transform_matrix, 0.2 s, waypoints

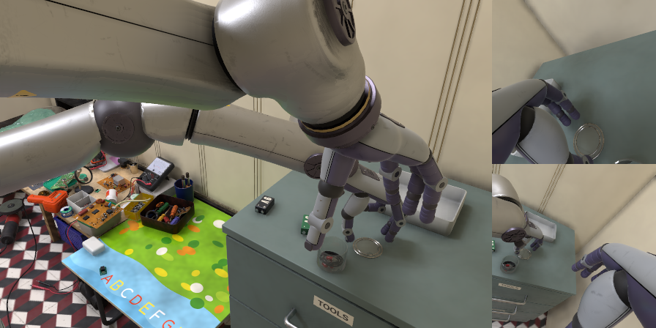R 559 -160 271, 0 0 -100, 100 8 0, 106, tips 16 -12 136, 28 115 137, 5 116 138, -18 116 134. L 760 15 32, 1 0 -100, -93 36 -1, 55, tips 17 -15 136, 26 -87 138, 5 -87 138, -11 -31 88. Camera 295 -425 559, 37 77 -52, 90 -44 -2
right matrix: -0.076 0.997 0.000 0.559 0.997 0.076 0.000 -0.160 0.000 0.000 -1.000 0.271; gripper: 0.106; thumb: 0.016 -0.012 0.136; index: 0.028 0.115 0.137; middle: 0.005 0.116 0.138; ring: -0.018 0.116 0.134
left matrix: -0.359 -0.933 0.009 0.760 -0.933 0.359 -0.005 0.015 0.001 -0.010 -1.000 0.032; gripper: 0.055; thumb: 0.017 -0.015 0.136; index: 0.026 -0.087 0.138; middle: 0.005 -0.087 0.138; ring: -0.011 -0.031 0.088

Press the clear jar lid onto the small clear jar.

left matrix: -0.359 -0.933 0.009 0.760 -0.934 0.358 -0.005 0.015 0.001 -0.011 -1.000 0.027; gripper: 0.056; index: 0.026 -0.088 0.138; middle: 0.005 -0.088 0.138; ring: -0.011 -0.030 0.088
